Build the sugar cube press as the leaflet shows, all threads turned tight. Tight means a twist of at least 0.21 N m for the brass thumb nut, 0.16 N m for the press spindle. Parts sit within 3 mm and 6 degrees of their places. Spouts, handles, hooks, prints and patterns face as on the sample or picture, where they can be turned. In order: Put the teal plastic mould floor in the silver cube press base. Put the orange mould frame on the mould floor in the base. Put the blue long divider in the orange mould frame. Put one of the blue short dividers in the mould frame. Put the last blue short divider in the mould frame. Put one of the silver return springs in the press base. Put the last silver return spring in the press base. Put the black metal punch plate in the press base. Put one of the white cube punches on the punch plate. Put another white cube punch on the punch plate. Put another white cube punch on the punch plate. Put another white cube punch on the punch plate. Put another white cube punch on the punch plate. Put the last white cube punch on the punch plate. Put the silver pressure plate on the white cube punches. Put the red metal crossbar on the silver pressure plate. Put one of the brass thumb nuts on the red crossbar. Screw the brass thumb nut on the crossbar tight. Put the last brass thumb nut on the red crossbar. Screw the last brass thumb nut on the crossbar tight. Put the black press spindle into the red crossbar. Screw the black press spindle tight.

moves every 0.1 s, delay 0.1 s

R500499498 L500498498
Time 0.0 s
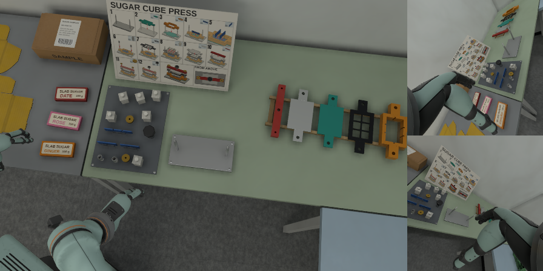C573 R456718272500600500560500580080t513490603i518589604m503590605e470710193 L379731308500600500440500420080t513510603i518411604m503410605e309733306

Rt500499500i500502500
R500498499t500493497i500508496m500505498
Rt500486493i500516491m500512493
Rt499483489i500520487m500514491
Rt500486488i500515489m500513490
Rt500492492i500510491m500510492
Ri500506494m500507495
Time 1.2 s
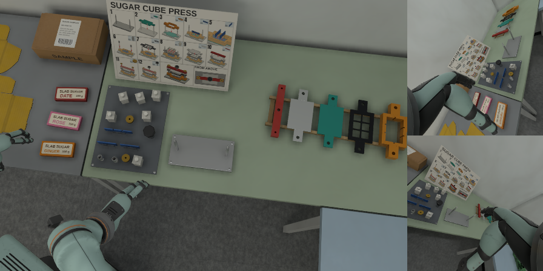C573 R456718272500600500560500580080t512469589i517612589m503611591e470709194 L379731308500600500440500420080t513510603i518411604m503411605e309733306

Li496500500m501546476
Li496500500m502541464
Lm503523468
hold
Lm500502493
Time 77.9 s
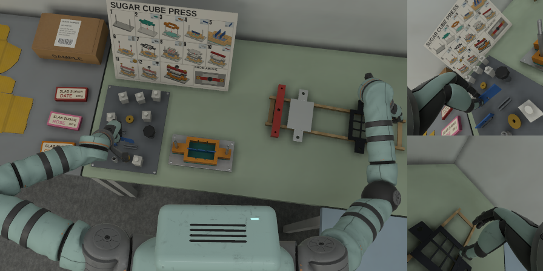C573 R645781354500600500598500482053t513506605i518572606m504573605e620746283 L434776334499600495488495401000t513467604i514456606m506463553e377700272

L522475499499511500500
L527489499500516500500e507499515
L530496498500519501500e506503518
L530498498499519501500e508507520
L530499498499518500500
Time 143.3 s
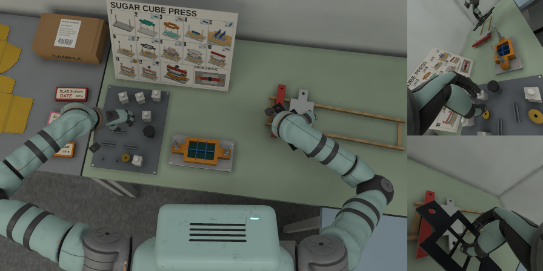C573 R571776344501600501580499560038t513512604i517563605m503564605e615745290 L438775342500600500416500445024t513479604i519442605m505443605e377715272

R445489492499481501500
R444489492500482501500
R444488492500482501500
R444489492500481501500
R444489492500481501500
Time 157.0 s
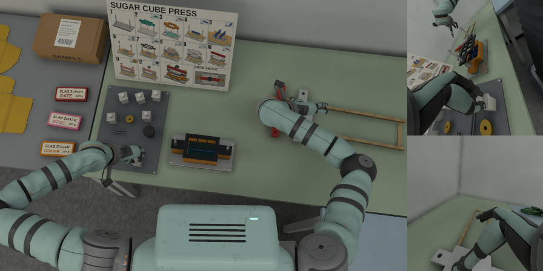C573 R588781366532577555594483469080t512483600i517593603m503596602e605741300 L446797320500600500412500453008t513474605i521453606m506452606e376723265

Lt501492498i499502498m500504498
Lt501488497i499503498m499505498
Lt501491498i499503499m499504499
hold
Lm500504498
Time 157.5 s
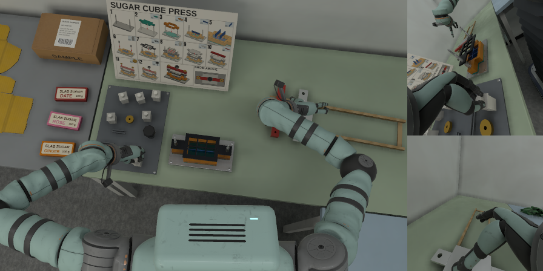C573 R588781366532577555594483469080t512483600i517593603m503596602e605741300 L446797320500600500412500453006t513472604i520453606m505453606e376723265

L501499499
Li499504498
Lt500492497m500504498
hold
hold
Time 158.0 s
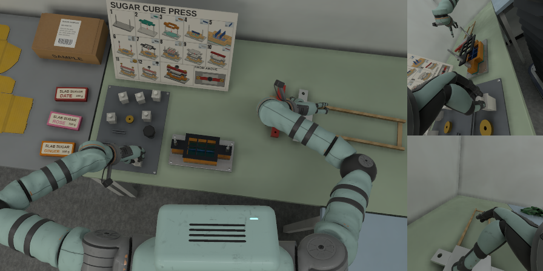C573 R588781366532577555594483469080t512483600i517593603m503596602e605741300 L446797320500600500412500453006t513472604i520453605m505453605e376724265

L500489499
L502479499t500491498
L509468499m500505498
L518460498500499500500t500490497
L531464498500498500500i499504499
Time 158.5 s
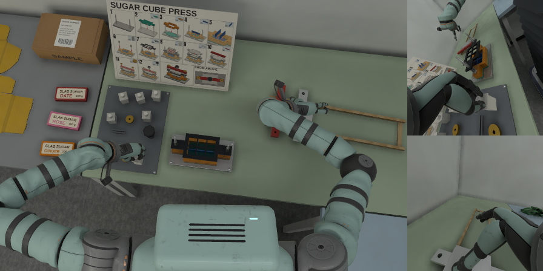C573 R588781366532577555594483469080t512483600i517593603m503596602e605741300 L449785320500600500412500452006t513472604i520453605m505453605e375717267

L544471499500498500500t501489496i499505498
L551477501500498500500
L553481503500498499500t500490497m499506497
L554485506500498499500
L554488508500497500500
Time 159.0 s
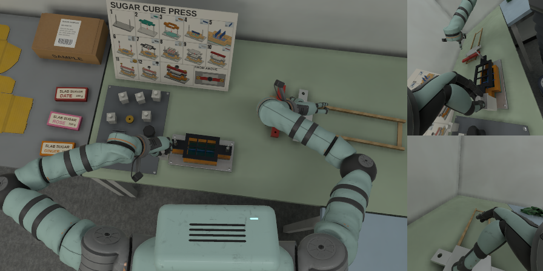C573 R588781366532577555594483469080t512483600i517593603m503596602e605741300 L476773322500600500414500449006t513472604i520454605m505453605e386728287

L554493511
L553497514501498499500
L549500515501497499500
L543503515
L529507510
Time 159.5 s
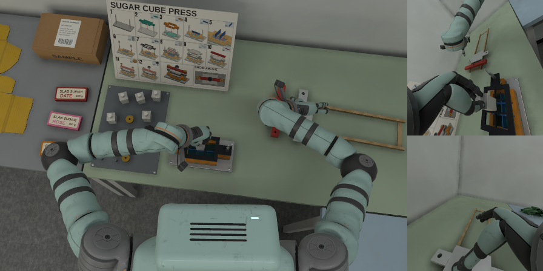C573 R588781366532577555594483469080t512483600i517593603m503596602e605741300 L504773330499600500416500446006t513472604i520454605m505453605e411737307

L514509505500499499500
L504507501
L500503500
hold
hold
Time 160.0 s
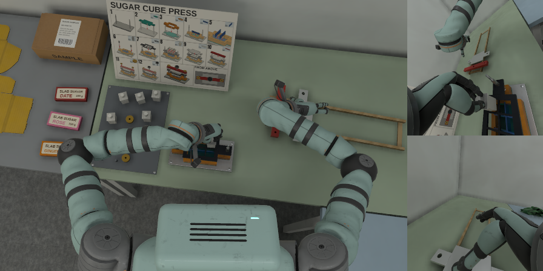C573 R588781366532577555594483469080t512483600i517593603m503596602e605741300 L508776332500600500417500445006t513472604i520454605m505453605e415739308

hold
hold
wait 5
L499500499501502500500
L500501498503504500500
L500502498503504501500
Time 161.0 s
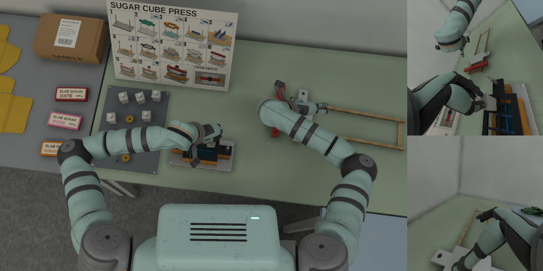C573 R588781366532577555594483469080t512483600i517593603m503596602e605741300 L508777332500600502415501447006t513472604i520454605m505453605e415740308

L500502499502504501500
L500503499
L500504499
L500502499
hold
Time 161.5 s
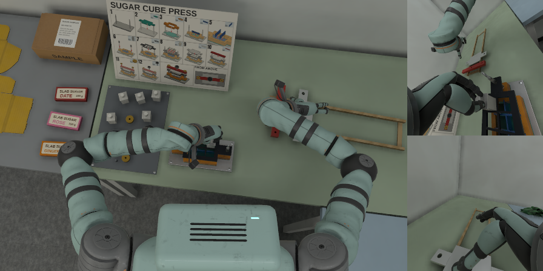C573 R588781366532577555594483469080t512483600i517593603m503596602e605741300 L508779332500600503413501450006t513472604i520454605m505453605e415741307

hold
L500503499
L500509499
L500513499
L499514498
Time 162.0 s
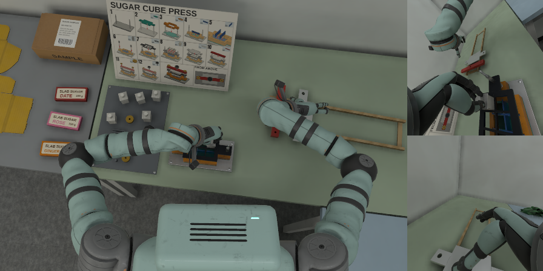C573 R588781366532577555594483469080t512483600i517593603m503596602e605741300 L508783332499600503413501450006t513472604i520454605m505453605e415744306

L499511499
L500507499t500492497i499503499m500504498
L500503499t500497499i500501499m500502499
Lt500501500i500499500m500499500
Lt500501500i500499500m500499500
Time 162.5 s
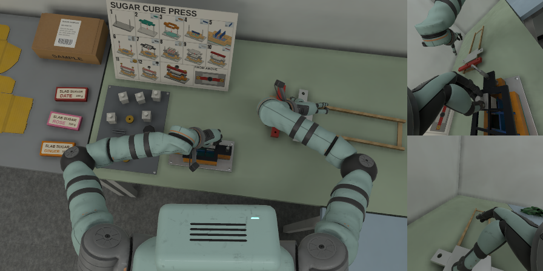C573 R588781366532577555594483469080t512483600i517593603m503596602e605741300 L508787332500600503413501450008t512473604i520453605m505452605e415746305

Lt500502500i500498500m500498500
Lt500502500i500497500m500498500
Lt500506500i500492500m500492500
Li500492500m500492500
Lt500503500
hold
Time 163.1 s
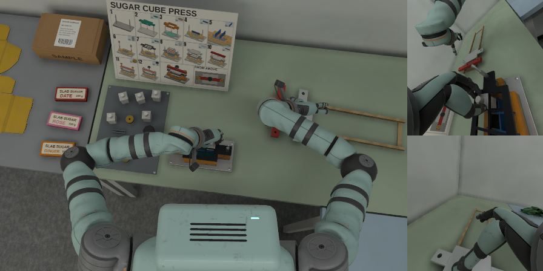C573 R588781366532577555594483469080t512483600i517593603m503596602e605741300 L508787332500600503413501450023t512479604i520444605m505443605e415746305

Lm501499500
Li500499500
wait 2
L499490499
L496484501
L483486508500501500500
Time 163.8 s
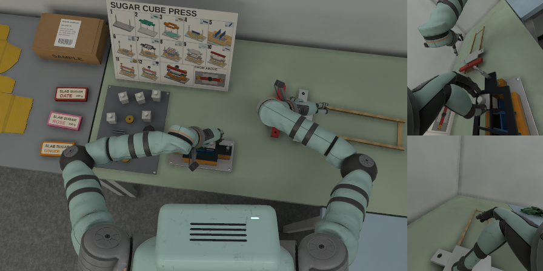C573 R588781366532577555594483469080t512483600i517593603m503596602e605741300 L507784332500600504413501450024t512479604i520443605m506442605e414744306

L469492515500502500500
L459497519499502500500
L454500522499502500500
L454501522499503500500
L455500523499503500500
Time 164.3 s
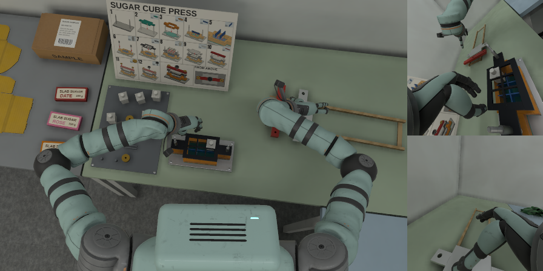C573 R588781366532577555594483469080t512483600i517593603m503596602e605741300 L485783343500600502411501454024t512479604i520442605m506442605e399735299

L455501523499502500500
L454501522500502500500
L454500522500503500500e489497490
L456502522499503501500
L461507520499502501500
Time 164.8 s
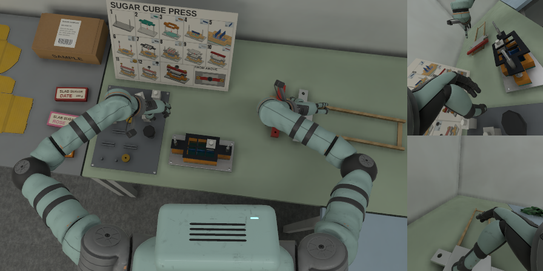C573 R588781366532577555594483469080t512483600i517593603m503596602e605741300 L460784356501600500409501459024t512479604i520442605m506442605e391731292

L468512516
L482515508
L494514502
L500509499
L501503498
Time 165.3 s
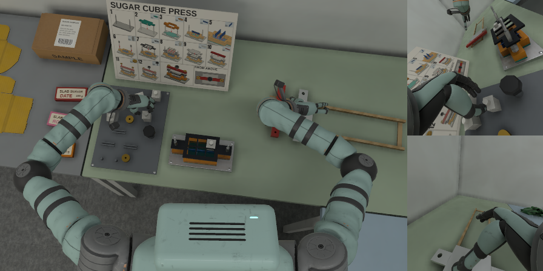C573 R588781366532577555594483469080t512483600i517593603m503596602e605741300 L451791361500600500409500459024t512479604i520442605m506442605e392735291

L501500499500501500500
hold
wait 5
L501498499
hold
hold
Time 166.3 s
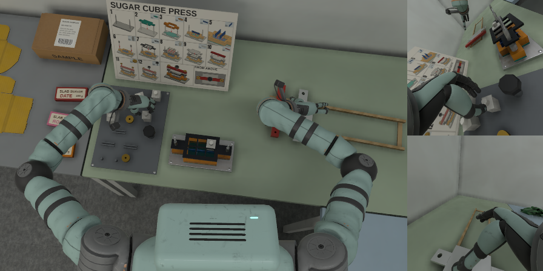C573 R588781366532577555594483469080t512483600i517593603m503596602e605741300 L451792361500600500408500460024t512479604i520443605m506442605e392735292

hold
L501503499
L502509500500499500500
L502511500
L500510499
L500506498
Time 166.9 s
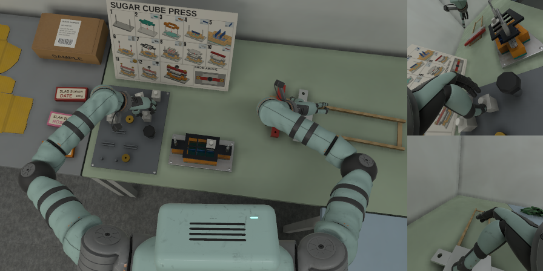C573 R588781366532577555594483469080t512483600i517593603m503596602e605741300 L451797361500600500409500459024t512479604i520442605m506442605e394738292

hold
hold
Lt500498500i500501500m500503500
Lt500496500i500503500m500505500
Lm500505500
Lt500496501i500504501m500505500
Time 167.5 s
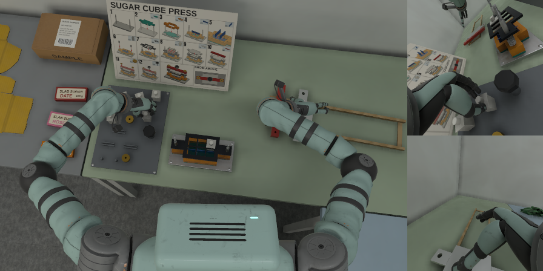C573 R588781366532577555594483469080t512483600i517593603m503596602e605741300 L451797361500600500409500459018t512476604i520445605m506446605e394738292

Li500504501m500505500
Lt500496500i500505500m500505500
Lt500494500i500507500m500506500
Lt500498500i500506500m500501500
Li499506499
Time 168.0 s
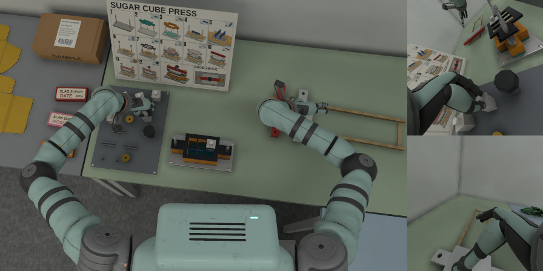C573 R588781366532577555594483469080t512483600i517593603m503596602e605741300 L451797361500600500409500459008t513473605i521452606m506451606e394738292

Lt500495498i499503499m499503498
Lt501490497i499503499m499506498
Lt501487497i499503499m500507498
Lt501489497i499504498m500506498
hold
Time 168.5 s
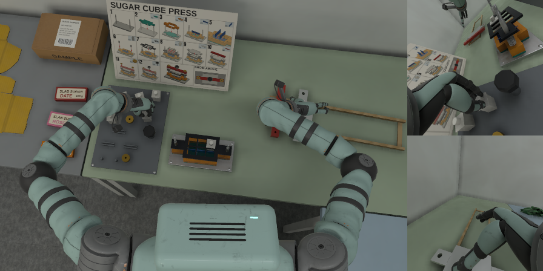C573 R588781366532577555594483469080t512483600i517593603m503596602e605741300 L451797361500600500409500459006t513472605i520453606m506452606e394738292

hold
hold
L500490499
L501479499
L505467496
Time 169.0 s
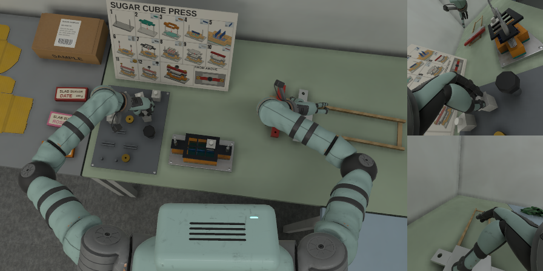C573 R588781366532577555594483469080t512483600i517593603m503596602e605741300 L451793361500600500409500459006t513471605i520453605m506452606e393736292

L511458492
L520457486500501500500
L528459481500502500500t499488496i499505498m499507496
L534463477500503500500t499487495i499506498m499508496
L537467475
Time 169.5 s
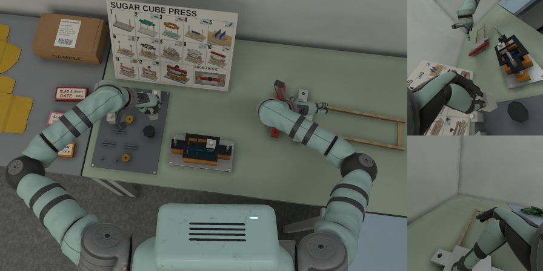C573 R588781366532577555594483469080t512483600i517593603m503596602e605741300 L464772353500600500408500462005t513471605i520454605m505452606e390725294

L539473473500502500500
L541480471500502500500
L544489470499502499500
L545496470499502499500
L544505470500502500500
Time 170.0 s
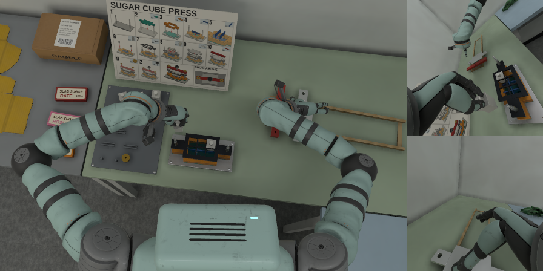C573 R588781366532577555594483469080t512483600i517593603m503596602e605741300 L487764338500600500406500465005t513471604i521454605m505452606e398723302

L542513471500503500500
L539518473
L534520476500502499500
L522518484
L509514492
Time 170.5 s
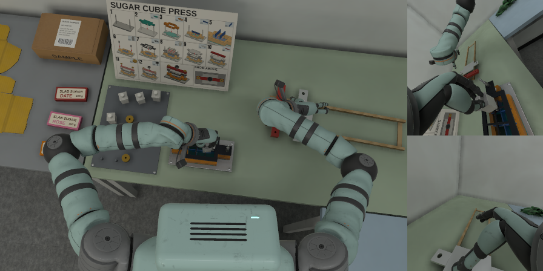C573 R588781366532577555594483469080t512483600i517593603m503596602e605741300 L506773325500600500405500468005t513471604i521454605m505452606e411732309

L502508496t499489497i499504499m500507497
L501503498t499491497i499503499m500506497
hold
hold
hold
hold
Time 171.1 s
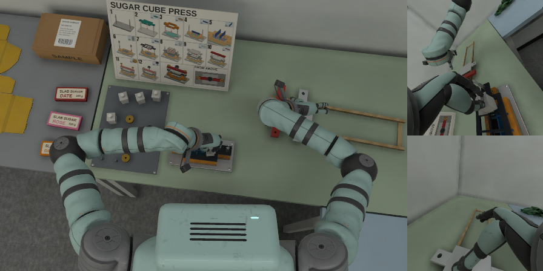C573 R588781366532577555594483469080t512483600i517593603m503596602e605741300 L507776324500600500405500468005t513471605i521454605m505452606e412735309

hold
hold
hold
L499499499
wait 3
L500499499500503500500
L500499499501505500500
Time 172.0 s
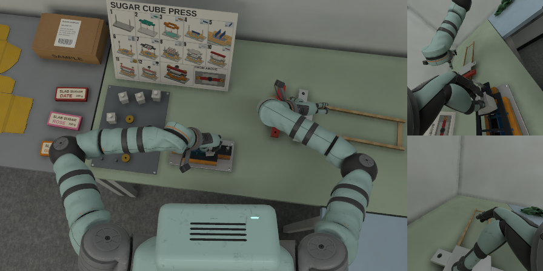C573 R588781366532577555594483469080t512483600i517593603m503596602e605741300 L507776324500600500405500469005t513471605i521454605m505452606e412735309

L500500498501508499500
L499501498501510499500
L499501499501509500500t498490497
L500501499500507500500
L500503498500504500500
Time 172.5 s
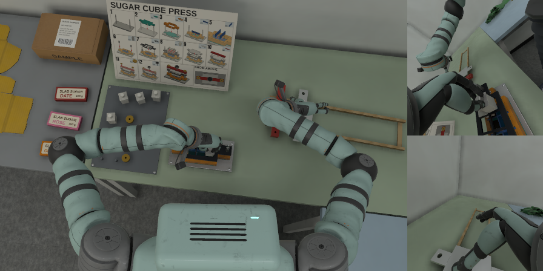C573 R588781366532577555594483469080t512483600i517593603m503596602e605741300 L507777324501600502401501484005t512471604i520454605m505452606e411734308

L500504498
L500502499
hold
hold
hold
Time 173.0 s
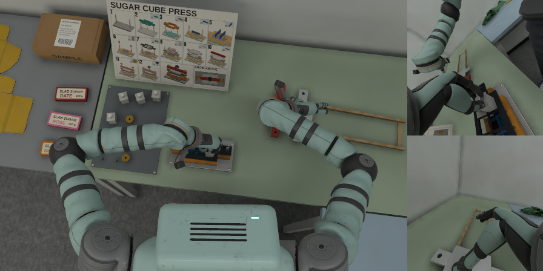C573 R588781366532577555594483469080t512483600i517593603m503596602e605741300 L507779324501600501401501486005t512471604i520454605m505451606e412735308

L500503499
L500508499
L499512499
L499515499
L500512499
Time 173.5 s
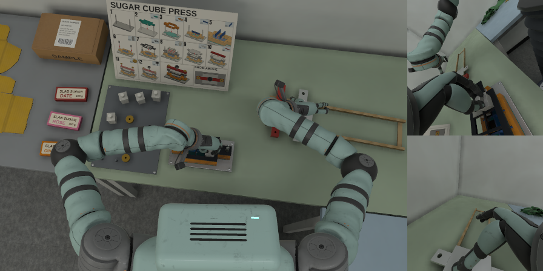C573 R588781366532577555594483469080t512483600i517593603m503596602e605741300 L507785324501600501401501486005t512471604i520454605m505451606e412739307

L500507499t500493498i499502499m500505498
L500503499t500498500i500501500m500502500
Lt500501500i500499500m500499500
Lt500501500i500499500
Lt500501500i500498500m500498500
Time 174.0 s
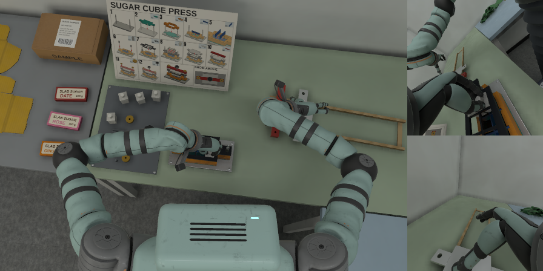C573 R588781366532577555594483469080t512483600i517593603m503596602e605741300 L507787324501600501401501486008t512473605i521453605m505450606e412740306

Lt500502500i500497500m500497500
Lt500505500i500492500m500494500
Lt500507499i500491500m500493499
Lt501504499
Lt501502500
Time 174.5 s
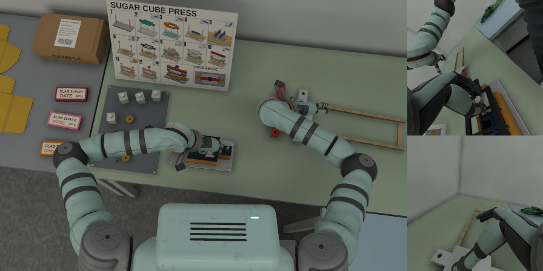C573 R588781366532577555594483469080t512483600i517593603m503596602e605741300 L507787324501600501401501486022t512479604i521444605m505443605e412740306

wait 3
Li499500500
hold
hold
L499490499
L495481502
L482482513500498500500
